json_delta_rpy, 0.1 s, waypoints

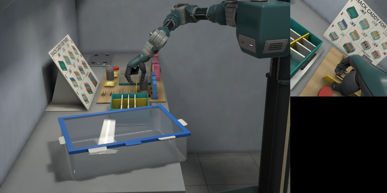R 522 -245 86, 0 1 -100, 96 -26 0, 25, tips 15 27 125, 23 67 125, 7 67 125, -10 40 66, -21 40 60. Base. Camera 976 1500 644, -26 -91 -33, -96 28 -2

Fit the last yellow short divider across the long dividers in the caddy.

{"arm": {"position": {"x": -1.5, "y": -0.5, "z": -16.5}, "rotation": {"roll": -0.1, "pitch": -0.2, "yaw": 0.4}, "grip": 0.14, "thumb": {"thumb_x": 0.0, "thumb_y": 6.0, "thumb_z": 0.0}, "index": {"index_x": 0.0, "index_y": -5.0, "index_z": 0.0}, "middle": {"middle_x": 0.0, "middle_y": -5.0, "middle_z": 0.0}, "ring": {"ring_x": 0.0, "ring_y": -0.1, "ring_z": -0.1}, "little": {"little_x": 0.2, "little_y": 0.0, "little_z": 0.1}}, "base": {"forward": 0.0, "left": -0.1, "turn_left": 0.0}}
